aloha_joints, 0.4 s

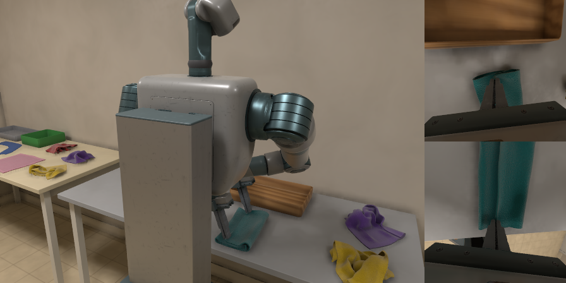R joints 60 -3 -114 108 -116 99 -58, 296 23 837, 0 -34 -94, -3 -94 34, 3. L joints 71 26 -110 98 -108 46 -101, 531 24 837, 0 -34 -94, 3 -94 34, 3. Torso joints 860. Base. Camera -666 -417 1532, 85 45 -28, 47 -88 1
[1.235, 0.456, -1.917, 1.702, -1.890, 0.808, -1.767, 0.02, 1.052, -0.052, -1.981, 1.884, -2.016, 1.722, -1.013, 0.02, 0.860, 0.000, 0.000, 0.000]

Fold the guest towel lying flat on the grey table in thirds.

[1.239, 0.489, -1.919, 1.715, -1.879, 0.801, -1.794, 0.00, 1.048, -0.085, -1.973, 1.850, -2.003, 1.728, -1.017, 0.00, 0.860, 0.000, 0.000, 0.000]
